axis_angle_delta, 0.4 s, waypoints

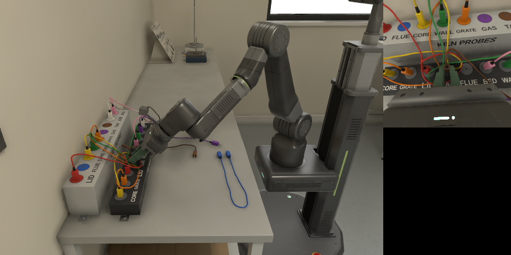R 672 297 62, 72 0 -69, 0 -100 0, 13. Base. Camera 494 1053 567, -1 -89 -46, -100 1 0

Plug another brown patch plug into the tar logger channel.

position: 0.2 0.0 0.2; rotation: 0.03 -1.00 -0.01 0.6; gripper: 2.8
base: 0.0 0.0 0.0
